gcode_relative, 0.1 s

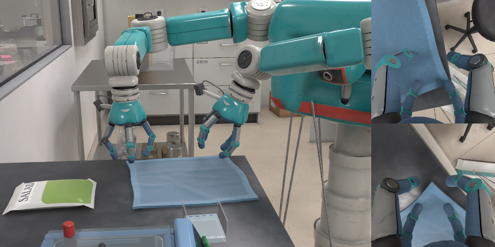R 517 -326 27, -1 5 -100, -78 63 4, 55, tips 0 -34 123, 34 0 123, 0 34 123, -34 0 123. L 378 -191 40, 23 -35 -91, -24 -92 30, 58, tips 0 36 123, 35 0 123, 0 -35 123, -35 0 123. Camera 1172 412 396, -72 -63 -29, -65 76 -1

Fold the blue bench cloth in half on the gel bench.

T1 G91 G1 X-0.5 Y0.1 Z-4.8 A0.0 B0.0 C0.0 S54.3
T2 G91 G1 X0.4 Y-0.9 Z-5.3 A0.0 B0.0 C0.0 S58.2
